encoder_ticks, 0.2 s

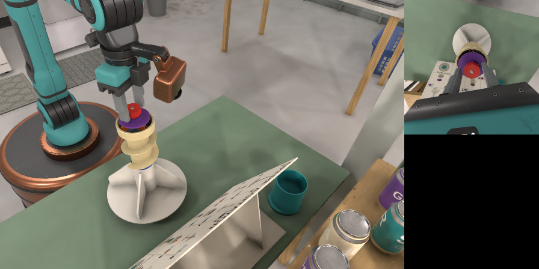R joints 13 6 86 0 88 -22, 702 -146 329, 0 0 -100, -16 99 0, 46. Base. Camera 1092 -475 724, -39 61 -69, 84 55 2
2194,2113,3026,2047,3050,1800,46,0,0,2048

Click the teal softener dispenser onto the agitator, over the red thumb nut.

2193,2115,3002,2047,3072,1802,46,0,0,2048
